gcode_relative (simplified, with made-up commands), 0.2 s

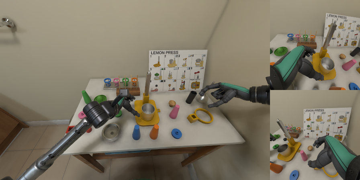R 429 -369 186, 6 65 -75, 100 -6 3, 58, tips 15 8 125, 23 80 126, 6 82 125, -10 40 66, -21 39 59. L 448 -34 138, 10 -68 -73, -99 -17 1, 88, tips 16 5 125, 21 -97 126, 4 -98 126, -12 -99 122, -27 -97 106. Base. Camera 150 -7 523, 73 -7 -68, -8 -100 1

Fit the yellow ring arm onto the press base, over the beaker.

T1 G91 G1 X-0.7 Y-3.8 Z-45.1 A-4.7 B0.8 C6.5 S52.4
T1 M100 (thumb) -0.4 -2.5 0.7
T1 M100 (index) 0.0 4.3 0.5
T1 M100 (middle) 0.0 1.9 1.0
T2 G91 G1 X0.8 Y32.0 Z14.3 A-2.7 B0.3 C-6.8 S87.7
